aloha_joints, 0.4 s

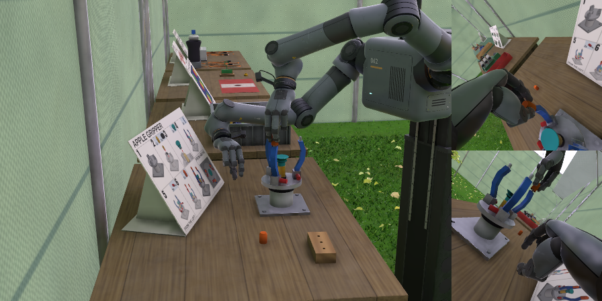R joints 35 20 -7 73 87 -77 -68, 639 -85 932, 10 49 -86, 15 85 50, 16, tips 16 24 123, 26 69 125, 6 44 75, -13 40 66. L joints 120 41 -115 85 -88 78 -70, 592 74 1088, 0 -1 -100, -66 -75 0, 11, tips 17 -33 123, 25 -60 124, 6 -61 124, -14 -43 56. Torso joints 703. Base. Camera 1336 1392 1510, -39 -87 -29, -91 42 -2
[2.095, 0.715, -2.001, 1.483, -1.532, 1.361, -1.219, 0.11, 0.017, -0.033, 0.123, 0.025, -0.060, 0.124, 0.006, -0.061, 0.124, -0.014, -0.043, 0.056, 0.604, 0.355, -0.128, 1.272, 1.511, -1.337, -1.193, 0.17, 0.016, 0.024, 0.123, 0.026, 0.069, 0.125, 0.006, 0.044, 0.075, -0.013, 0.040, 0.066, 0.703, 0.000, 0.000, 0.000]

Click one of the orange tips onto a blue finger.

[2.084, 0.693, -2.013, 1.496, -1.559, 1.347, -1.175, 0.00, 0.020, -0.061, 0.111, 0.024, -0.047, 0.119, 0.006, -0.046, 0.117, -0.014, -0.043, 0.056, 0.610, 0.354, -0.128, 1.262, 1.511, -1.337, -1.195, 0.16, 0.016, 0.024, 0.123, 0.026, 0.069, 0.125, 0.006, 0.044, 0.075, -0.013, 0.040, 0.066, 0.702, 0.000, 0.000, 0.000]
